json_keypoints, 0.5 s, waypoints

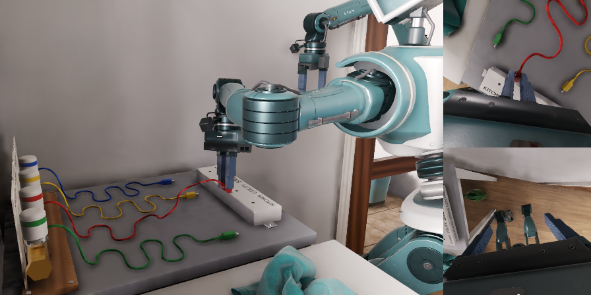R 342 -87 236, 0 0 -100, 0 -100 0, 110. L 284 397 85, -13 20 -97, 99 -8 -15, 13. Base. Camera -273 1049 418, 63 -72 -28, -75 -66 0
{"right": {"points": [341.5, -86.9, 356.2, 341.6, -21.9, 236.2, 341.5, -151.9, 236.2]}, "left": {"points": [299.9, 373.6, 201.4, 299.9, 396.2, 82.4, 267.7, 398.7, 87.4]}, "base": [0.0, 0.0, 0.000]}

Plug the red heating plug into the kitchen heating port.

{"right": {"points": [341.6, -87.0, 356.1, 341.7, -21.9, 236.2, 341.6, -151.9, 236.1]}, "left": {"points": [285.5, 311.7, 195.8, 274.4, 378.8, 96.4, 254.7, 376.2, 98.9]}, "base": [-0.1, 0.0, 0.000]}
